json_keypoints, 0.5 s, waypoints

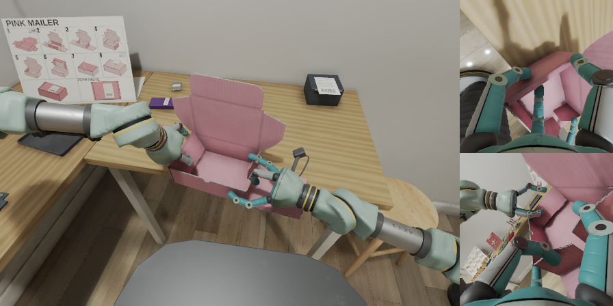R 444 30 891, 35 94 -3, 15 -9 -98, 94, tips 0 28 100, 65 30 148, -55 33 146. L 499 209 859, 47 -10 -88, 88 -1 47, 56, tips 0 67 147, 16 -9 147, -22 -6 146. Base. Head 8 48. Camera 101 11 1341, 66 9 -75, 14 -99 0
{"right": {"points": [402.1, -82.0, 894.2, 435.5, 35.3, 946.5, 452.8, 25.3, 834.8], "thumb": [0.0, 28.0, 100.4], "index": [65.3, 30.4, 147.5], "middle": [-55.4, 32.5, 146.3]}, "left": {"points": [443.3, 220.8, 964.3, 532.6, 208.5, 876.6, 465.9, 208.9, 841.2], "thumb": [0.0, 66.6, 146.9], "index": [15.9, -8.9, 146.6], "middle": [-21.5, -6.2, 145.7]}, "base": [0.0, 0.0, 0.000], "head": [0.140, 0.839]}

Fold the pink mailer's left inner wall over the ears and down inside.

{"right": {"points": [402.3, -82.7, 889.1, 437.4, 34.6, 942.3, 451.3, 24.7, 826.8], "thumb": [0.0, 28.1, 99.7], "index": [65.3, 45.1, 145.2], "middle": [-53.8, 31.5, 146.2]}, "left": {"points": [442.4, 219.1, 964.1, 531.8, 199.1, 877.7, 466.9, 214.3, 840.7], "thumb": [0.0, 66.9, 146.8], "index": [15.9, -9.0, 146.5], "middle": [-18.2, -16.0, 147.5]}, "base": [0.0, -0.1, -0.001]}
